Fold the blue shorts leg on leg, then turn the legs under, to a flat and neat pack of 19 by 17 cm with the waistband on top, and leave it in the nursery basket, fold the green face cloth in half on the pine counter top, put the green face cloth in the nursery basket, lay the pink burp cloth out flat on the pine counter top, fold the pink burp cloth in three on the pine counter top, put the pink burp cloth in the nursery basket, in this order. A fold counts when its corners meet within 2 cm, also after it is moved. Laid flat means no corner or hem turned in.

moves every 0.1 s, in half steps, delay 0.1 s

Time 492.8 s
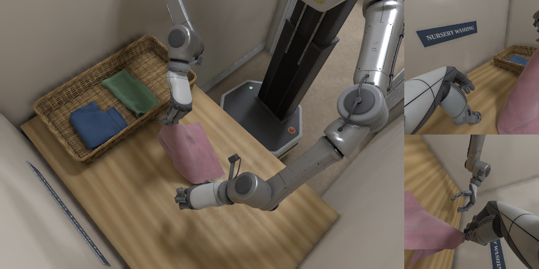C562 R486702366453582467542488410000t518545635i527555636m506551635r489552632e481644489 L506734323480590539593504537054t513485634i525415635m507415635r488414631e608656351

R479450491497500503500t502519493 L499490496509484504500
R479452491t502519493 L497492497509484504500
R479454493499500502500t502519493e503456487 L497492497509484504500
R479454493499500502500t502519493 L499492498509484504500
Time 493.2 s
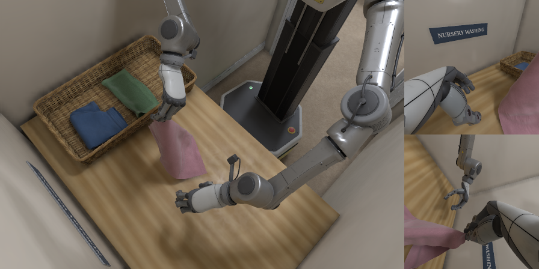C562 R481692363452581466542487410000t518545635i527555636m506551635r489552632e481636488 L505732321473586542587504549054t513485634i525415635m507415635r488414631e610656351

R479456493499500502500t502519493 L502492499509486504500
R480458495499500502500t502519493 L500494500507486504500
R482460495t502519493 L498494499507486504500
R482462495499500502500t502519493 L499496498507488504500
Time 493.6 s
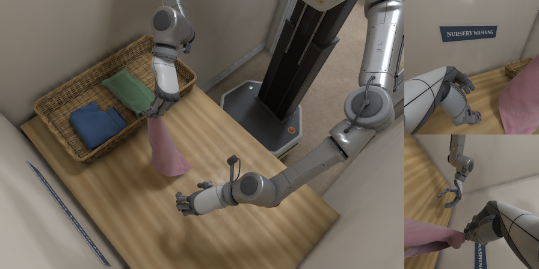C562 R477683361451580465542487410000t518546635i527555636m506551635r489552632e481627487 L504731320466583545582502558054t513485634i525415635m507415635r488414631e612656350

R484464494t502519493 L500496500507488504500
R484466494t502519493 L501498502507488504500
R486468495t502519493 L501496502507490504500
R487470497t502519493 L501496502507490502500
